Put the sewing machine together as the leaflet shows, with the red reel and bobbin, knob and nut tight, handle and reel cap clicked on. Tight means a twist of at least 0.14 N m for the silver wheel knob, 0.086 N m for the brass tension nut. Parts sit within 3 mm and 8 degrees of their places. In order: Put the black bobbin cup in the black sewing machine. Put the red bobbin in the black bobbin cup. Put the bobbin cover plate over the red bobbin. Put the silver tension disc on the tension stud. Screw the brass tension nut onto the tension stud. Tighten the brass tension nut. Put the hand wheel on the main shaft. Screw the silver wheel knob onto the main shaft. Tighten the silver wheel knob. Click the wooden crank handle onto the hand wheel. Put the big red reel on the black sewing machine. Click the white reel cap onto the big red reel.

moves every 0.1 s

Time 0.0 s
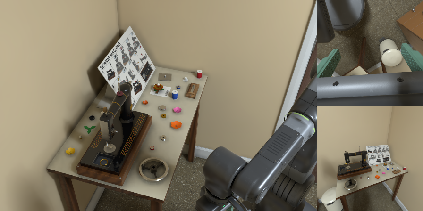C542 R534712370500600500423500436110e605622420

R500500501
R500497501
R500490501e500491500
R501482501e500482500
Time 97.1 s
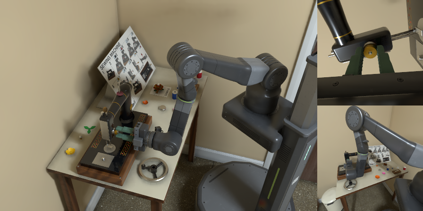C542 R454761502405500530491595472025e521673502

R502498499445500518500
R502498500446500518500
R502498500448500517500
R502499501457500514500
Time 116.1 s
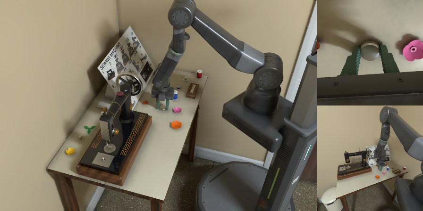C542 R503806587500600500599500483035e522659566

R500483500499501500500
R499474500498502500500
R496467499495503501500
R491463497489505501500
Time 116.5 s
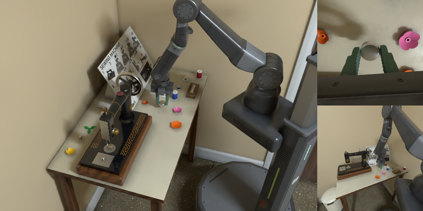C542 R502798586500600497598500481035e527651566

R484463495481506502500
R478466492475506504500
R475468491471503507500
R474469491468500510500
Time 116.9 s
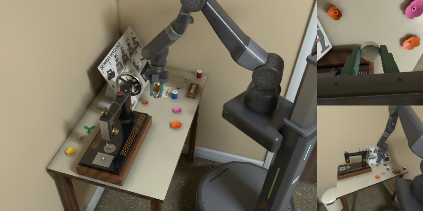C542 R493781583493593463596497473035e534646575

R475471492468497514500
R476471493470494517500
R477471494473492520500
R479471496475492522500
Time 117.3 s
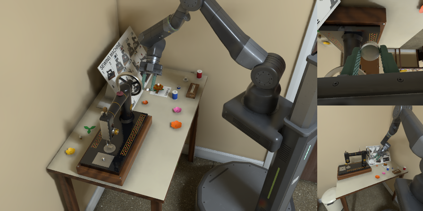C542 R482768580479564426598510481035e535653588

R480472497476493524500
R482473499477493526500
R484474500480494527500
R485475499482496526500
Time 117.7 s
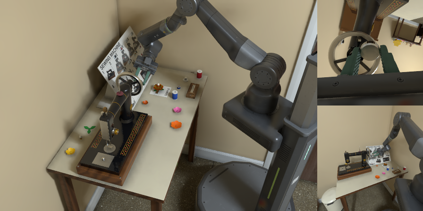C542 R473757579471526408590540483035e533664597

R488478498485497523500
R491484497489498518500
R494490496493499512500
R496494495496500506500
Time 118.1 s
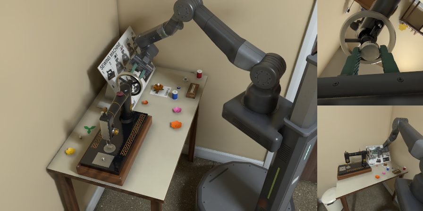C542 R469750578470503405578559478035e530672600

R499497496
hold
hold
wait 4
R501500500
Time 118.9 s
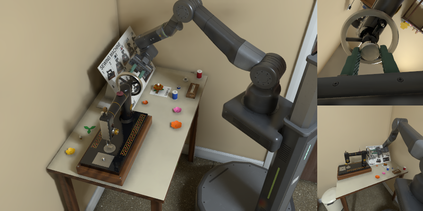C542 R468749577470500405576561476035e530672600

hold
R501499500
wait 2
R500498497
R499498494
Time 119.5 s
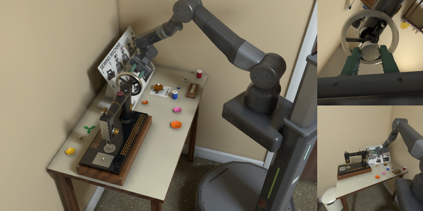C542 R468749577470500405576561476035e530672600

R498499491
R497499489
R497499489
R499499491
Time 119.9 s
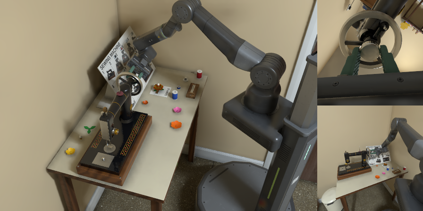C542 R466749573470500405576561476035e528671597

R500499494
R500499496
hold
hold
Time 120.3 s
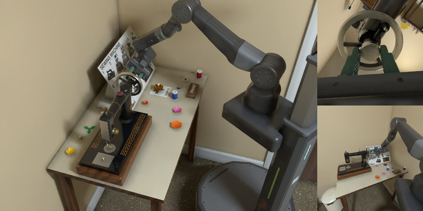C542 R466749571470500405576561476035e528671596

R501499499496500490500
R500499499492500477500
R500499499488500464500
R500499499485500454500
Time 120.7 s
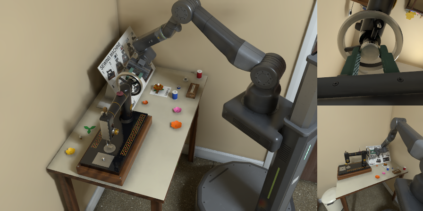C542 R466749571470499405591530471035e528671596

R501499499484500449500
R501499499484500448500
R501499499483499448500
R501499498483499448500
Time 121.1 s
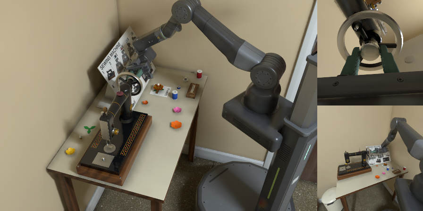C542 R466749571470499405583451474035e528671596

R501499498484500449500
R501499498484500449500
R501499498483499448500
R501499499483499448500
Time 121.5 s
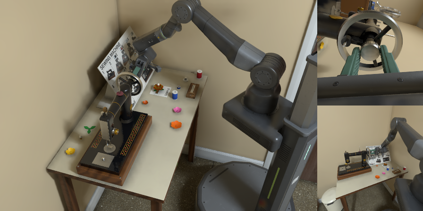C542 R466749571470500405521403494035e528671596

R501499499484500449500
R501499499484500449500
R501499499484500449500
R501499498484500449500
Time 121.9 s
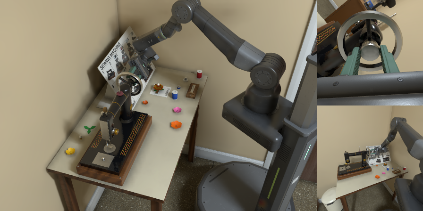C542 R466749571470500405446417517035e528671596

R501499498483500448500
R501499498483500448500
R500499499484500449500
R500499499484500449500
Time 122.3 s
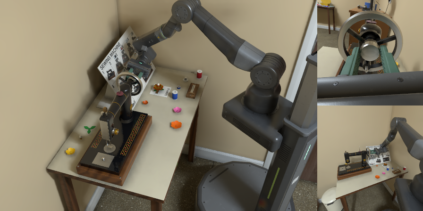C542 R466749571470500405406486530035e528671596

R500499499483500449500
R500499499483500449500
R500499499484500448500
R500499499484499448500
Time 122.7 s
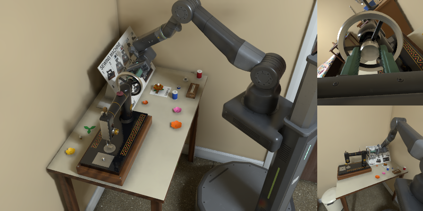C542 R466749571470500405426563523035e528671596

R500499499483500449500
R500499499483500449500
R500499499484500449500
R500499499484500450500
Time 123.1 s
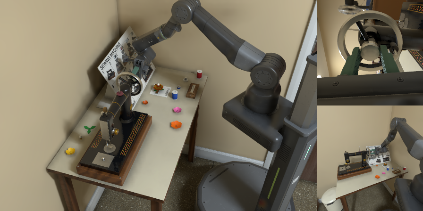C542 R466749571471500404494600502035e528671596

R500499499487500459500
R500499499491500471500
R500499499495500485500
hold
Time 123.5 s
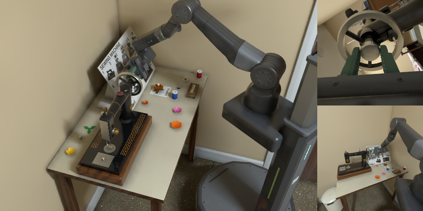C542 R466749571471500404538592488035e528671596

hold
R500499499500500500510
R500499499500500500508
hold
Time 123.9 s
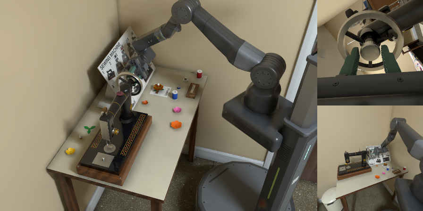C542 R465749571471499404540591487045e528671596

hold
R502499499501501503500
R502499500504501512500
R502499502508500524500
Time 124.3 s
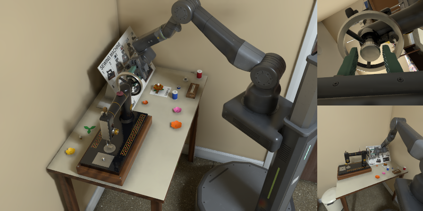C542 R465749570470500405533594489043e528671596

R502499502513500538500
R502499500516500550500
R501499499517500554500
R501499500517500555500
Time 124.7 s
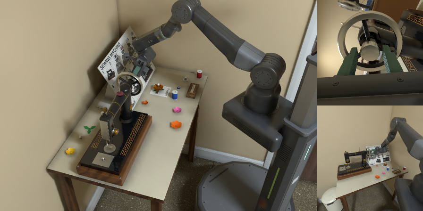C542 R465749571470500405455588514043e528671596

R501499500517500555500
R501499500517500555500
R501499500517500555500
R502499500517500555500
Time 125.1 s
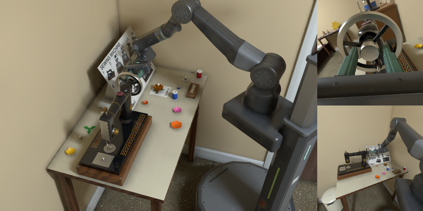C542 R465749571470500405407520529043e528671596

R502499500517500555500
R501499499518500555500
R501499499518500555500
R502499500517500555500
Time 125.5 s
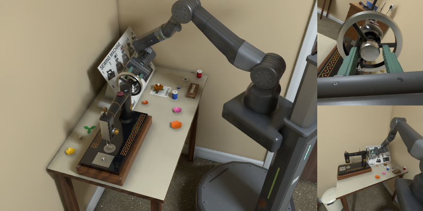C542 R465749571470500405426437523043e528671596

R502499500517500555500
R501499500517500555500
R501499500518500555500
R501499500518500555500
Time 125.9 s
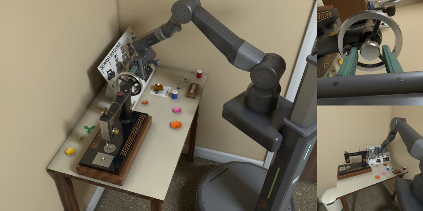C542 R465749571470500405499400500043e528671596

R501499500517500555500
R501499499517500555500
R501499499518500555500
R502499500517500553500
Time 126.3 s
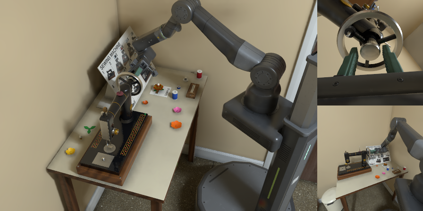C542 R465749571470500405573435477043e528671596

R502499500514500543500
R501499500510500531500
R501499500505500517500
hold
